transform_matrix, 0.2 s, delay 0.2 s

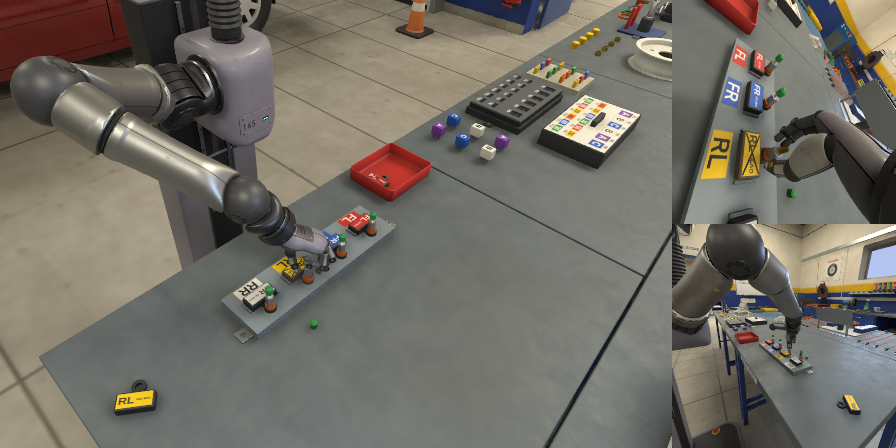R 451 -158 905, -1 0 -100, 58 82 0, 24, tips 12 21 105, 19 58 105, 5 57 105, -8 34 55. Base. Camera 852 -548 1524, -49 55 -68, 72 69 4
matrix: -0.816 0.578 -0.005 0.451 0.578 0.816 -0.002 -0.158 0.003 -0.005 -1.000 0.905; gripper: 0.024; thumb: 0.012 0.021 0.105; index: 0.019 0.058 0.105; middle: 0.005 0.057 0.105; ring: -0.008 0.034 0.055
base: 0.000 0.000 0.000

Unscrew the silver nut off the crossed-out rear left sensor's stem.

matrix: -0.816 0.578 -0.006 0.451 0.578 0.816 0.000 -0.159 0.005 -0.003 -1.000 0.905; gripper: 0.017; thumb: 0.013 0.025 0.105; index: 0.020 0.054 0.105; middle: 0.005 0.054 0.105
